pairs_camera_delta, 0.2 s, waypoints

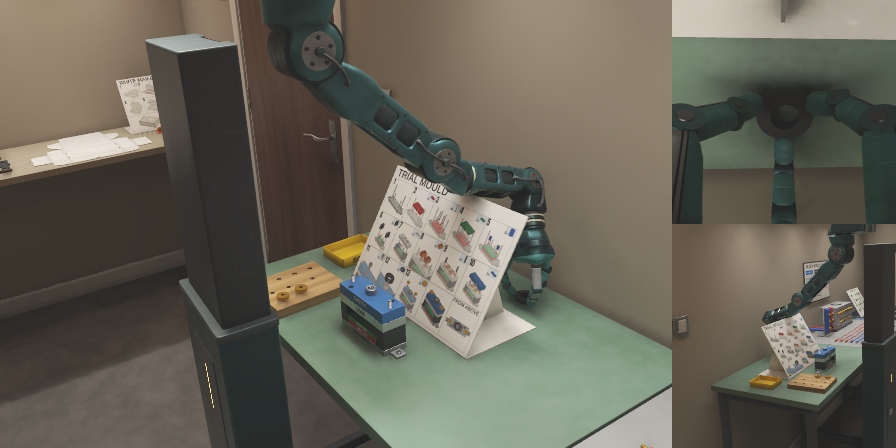R 426 154 1398, 6 91 42, -3 -42 91, 40, tips 0 -28 152, 25 15 152, -24 14 152. Base. Camera 746, -7 -92 -39

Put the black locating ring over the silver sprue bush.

position x=-1 y=-7 z=-4 rotation rx=+0.0 ry=-0.2 rz=+0.2 grip=-15 thumb thumb_x=+0 thumb_y=+14 thumb_z=-6 index index_x=-19 index_y=-11 index_z=-9 middle middle_x=+17 middle_y=-9 middle_z=-8 | base forward=+0 left=+0 turn_left=+0.0
